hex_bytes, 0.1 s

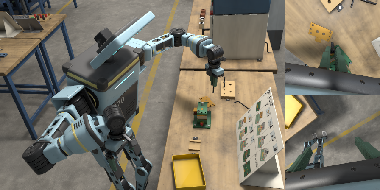R -179 875 795, 0 100 0, -53 0 -85, 110. L 307 1025 1448, 0 100 -1, 45 -1 -89, 12. Base. Camera 1196, -7 59 81, 99 11 0

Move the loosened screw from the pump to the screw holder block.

8008008008008008000008DE74E8487FA8039C5FFF800800800
